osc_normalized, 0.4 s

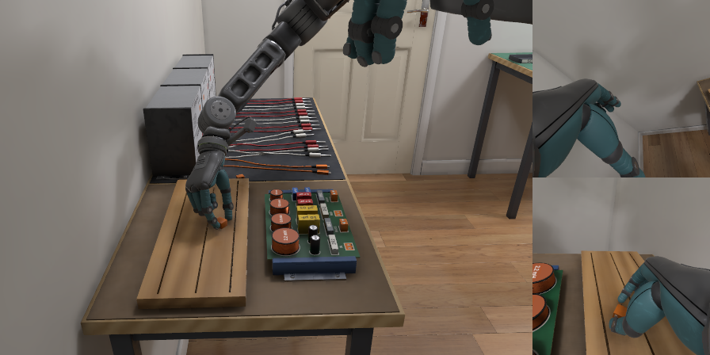R 464 -218 41, -14 38 -91, 83 55 10, 15, tips 14 26 124, 15 68 126, 6 44 71, -10 41 64. L 449 243 459, 0 0 -100, -100 0 0, 96, tips 15 12 123, 21 -106 124, 4 -106 125, -13 -107 122. Base. Camera 702 497 514, -38 -81 -45, -90 43 -1

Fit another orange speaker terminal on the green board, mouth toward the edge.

[0.000, -0.001, 0.046, -0.024, -0.019, 0.028, 0.61, 0.005, -0.019, -0.001, 0.001, 0.014, 0.000, 0.002, 0.001, 0.018, 0.000, 0.000, 0.000, 0.000, 0.000, 0.000, 0.000, 0.000, 0.000, -1.00, 0.000, 0.000, 0.000, 0.000, 0.000, 0.000, 0.000, 0.000, 0.000, 0.000, 0.000, 0.000, 0.000, 0.000, 0.000]
